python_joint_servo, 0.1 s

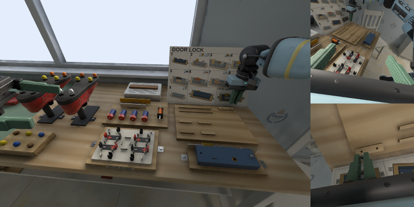R joints -28 133 49 61 -65 82 -157, 621 -482 69, 0 -1 -100, 30 95 -1, 8. L joints 86 39 -12 107 -63 83 -31, 495 168 250, 1 -96 -26, -100 -1 1, 110. Torso joints 263. Base. Camera 242 -19 399, 79 -18 -59, -22 -98 0
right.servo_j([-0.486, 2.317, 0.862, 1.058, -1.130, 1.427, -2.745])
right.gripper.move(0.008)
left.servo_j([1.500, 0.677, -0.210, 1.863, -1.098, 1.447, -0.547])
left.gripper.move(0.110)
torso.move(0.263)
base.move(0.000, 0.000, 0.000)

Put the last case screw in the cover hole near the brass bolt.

right.servo_j([-0.399, 2.259, 0.874, 1.238, -1.198, 1.418, -2.622])
right.gripper.move(0.000)
left.servo_j([1.500, 0.677, -0.211, 1.864, -1.099, 1.447, -0.546])
